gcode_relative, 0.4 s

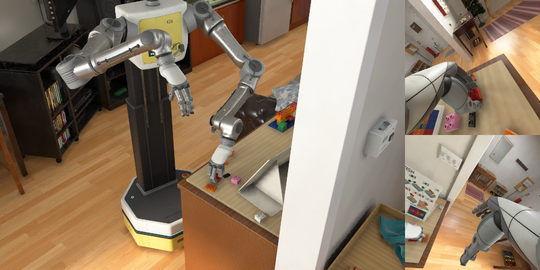R 660 -202 456, 0 0 -100, 100 0 0, 104, tips 9 -10 133, 25 112 135, 7 113 135, -11 113 131. L 647 -38 33, 0 0 -100, -48 88 0, 31, tips 15 -26 134, 26 -73 136, 7 -74 135, -11 -43 71. Base. Camera 1774 -792 1187, -70 43 -57, 53 85 -2

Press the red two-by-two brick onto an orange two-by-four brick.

T2 G91 G1 X0.1 Y0.5 Z3.8 A0.0 B0.0 C0.0 S12.4
T2 M100 (thumb) 1.4 -18.5 -4.7
T2 M100 (index) -0.7 9.7 -2.6
T2 M100 (middle) 0.0 7.7 -2.6
T2 M100 (ring) 0.2 0.2 -2.1
